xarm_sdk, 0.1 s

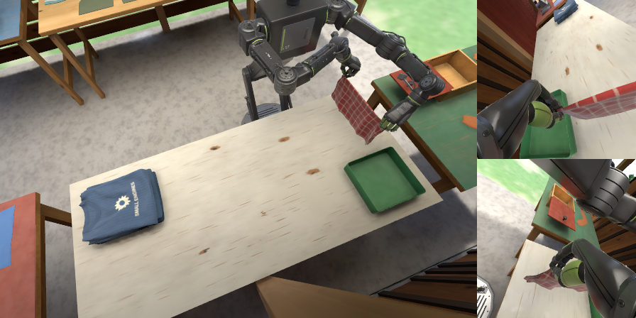R 295 202 223, 0 0 -100, 27 96 0, 0, tips 15 46 121, 23 54 124, 5 53 124, -10 43 56, -22 42 51. L 615 199 219, 0 0 -100, -24 97 0, 0, tips 14 -36 125, 20 -50 126, 4 -49 125, -12 -47 122, -28 -49 109. Base. Camera 953 -585 1138, -42 12 -90, 36 93 -4
right.set_servo_cartesian([294.5, 201.8, 223.2, 179.9, 0.0, 164.1])
right.set_gripper_position(0)
right.move_thumb(15.2, 46.4, 120.8)
right.move_index(23.1, 53.8, 124.3)
right.move_middle(4.8, 53.3, 123.8)
right.move_ring(-10.5, 42.7, 55.9)
right.move_little(-22.0, 42.0, 50.9)
left.set_servo_cartesian([614.6, 199.1, 218.6, 179.9, -0.3, -166.2])
left.set_gripper_position(0)
left.move_thumb(14.3, -36.4, 125.1)
left.move_index(20.3, -50.3, 125.6)
left.move_middle(3.7, -49.1, 124.8)
left.move_ring(-12.5, -46.6, 121.8)
left.move_little(-27.9, -49.0, 109.3)
base.move(0.0, 0.0, 0.0)

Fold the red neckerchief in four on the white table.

right.set_servo_cartesian([293.2, 198.5, 215.2, 179.8, -0.2, 164.2])
right.move_thumb(20.2, 72.9, 105.4)
right.move_index(19.9, 38.2, 116.8)
right.move_middle(5.0, 37.5, 114.8)
right.move_ring(-10.7, 42.9, 55.6)
right.move_little(-21.3, 41.2, 51.6)
left.set_servo_cartesian([615.2, 196.8, 211.2, 179.8, 0.1, -166.2])
left.move_thumb(16.1, -54.5, 118.6)
left.move_index(19.6, -39.2, 121.6)
left.move_middle(4.1, -45.8, 123.3)
left.move_ring(-12.4, -47.2, 121.8)
left.move_little(-27.8, -49.2, 109.3)
